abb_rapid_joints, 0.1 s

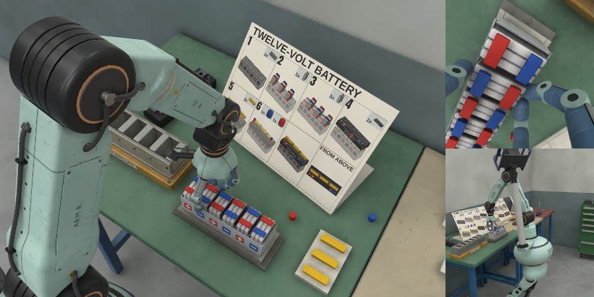R joints 5 11 127 0 36 -5, 353 -34 96, -2 -1 -100, 100 2 -2, 43, tips 0 -64 146, 9 8 143, -10 8 144. Torso joints 280. Base. Camera -59 -336 938, 49 34 -80, 57 -82 1
MoveAbsJ [4.7,11.0,126.5,-0.3,36.0,-5.3], vmax, fine, tool0;
g_MoveTo 43.1;
Set_thumb [0.0,-64.4,146.3];
Set_index [8.7,7.7,143.4];
Set_middle [-9.7,8.0,143.6];
Set_torso [280.1];
Set_base [0.0,0.0,0.0];

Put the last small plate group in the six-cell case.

MoveAbsJ [4.7,11.0,126.3,-0.3,36.5,-5.3], vmax, fine, tool0;
g_MoveTo 63.6;
Set_thumb [0.0,-74.4,145.3];
Set_index [21.7,9.7,146.4];
Set_middle [-22.7,11.0,146.6];
Set_base [-0.2,0.1,0.0];
